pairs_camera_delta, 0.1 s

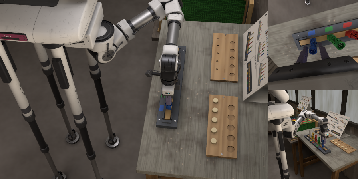R 147 37 1717, 7 62 78, 15 -78 61, 36. Base. Camera 2352, -7 -62 -78

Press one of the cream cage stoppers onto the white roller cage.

position x=-1 y=-11 z=-12 rotation rx=+0.1 ry=+0.1 rz=+0.0
